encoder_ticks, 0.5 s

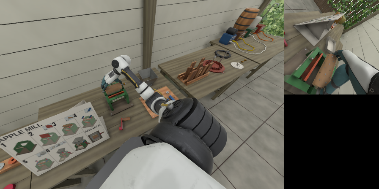R joints 27 29 96 59 -93 -63, 529 -309 961, 23 -8 -97, 33 94 0, 96, tips 16 -19 120, 21 114 119, 5 113 122, -12 109 121, -28 105 101. Torso joints 399. Base. Head -50 51. Camera 46 -63 1495, 39 -48 -79, -77 -64 1
2357,2374,3139,2715,990,1326,96,16,-19,120,21,114,119,5,113,122,-12,109,121,-28,105,101,399,0,0,2048,1475,2631

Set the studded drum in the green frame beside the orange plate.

2352,2373,3135,2715,998,1320,96,14,0,123,19,96,125,5,100,124,-13,109,120,-28,105,101,399,0,0,2048,1476,2631
